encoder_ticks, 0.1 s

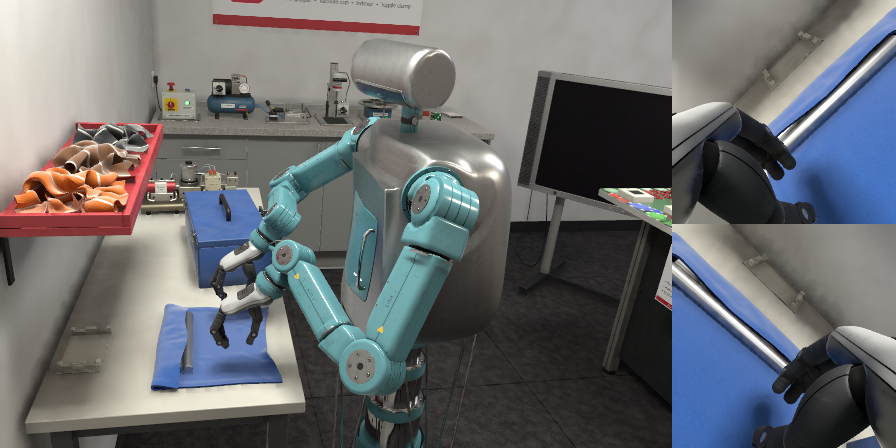R joints 49 39 -78 128 13 -91 81, 393 -119 72, 3 0 -100, 100 -1 3, 35, tips 15 22 124, 21 72 125, 4 72 125. L joints 27 21 -56 123 -2 -97 57, 394 71 72, 3 0 -100, -100 1 -3, 35, tips 15 -22 124, 21 -72 126, 4 -71 125. Torso joints 386. Base. Camera 441 1133 768, -21 -91 -37, -98 20 6
2602,2489,1158,3505,2195,1012,2974,35,15,22,124,21,72,125,4,72,125,2355,2283,1414,3450,2026,942,2702,35,15,-22,124,21,-72,126,4,-71,125,386,0,0,2048

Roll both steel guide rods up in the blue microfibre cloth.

2629,2478,1180,3446,2232,1049,2943,35,15,21,124,21,71,125,4,72,125,2392,2266,1440,3391,2059,969,2679,35,15,-21,124,21,-72,125,4,-72,125,387,0,0,2048
